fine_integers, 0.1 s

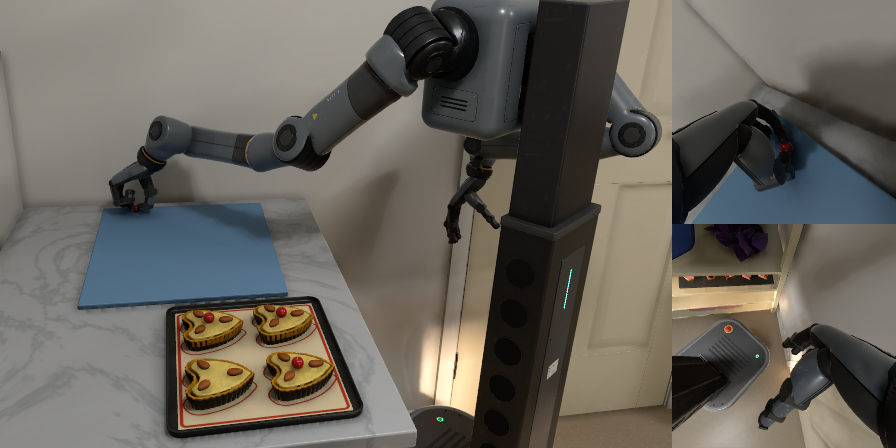R 151 -183 782, -54 4 -84, 83 20 -52, 96, tips 17 -13 122, 29 106 123, 6 107 125, -18 107 121. L 706 415 836, -1 -1 -100, -84 -54 1, 4, tips 18 -30 107, 25 -58 109, 6 -44 69, -13 -41 61. Base. Camera -616 1225 1432, 60 -70 -38, -75 -67 4
15150,-18330,78223,-16871,-20336,4419,9600,1684,-1271,12193,2906,10597,12349,560,10701,12461,-1797,10680,12108,70562,41464,83558,27516,-14952,-38,420,1759,-3026,10714,2493,-5782,10865,560,-4410,6925,-1331,-4123,6137,0,0,0

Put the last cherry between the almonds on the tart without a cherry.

15152,-18323,78225,-16871,-20336,4419,9600,1682,-1267,12194,2905,10593,12351,560,10697,12462,-1797,10676,12109,70560,41466,83512,27514,-14950,-42,120,1815,-3223,10671,2498,-5525,10754,560,-4410,6913,-1318,-4126,6126,0,0,-4
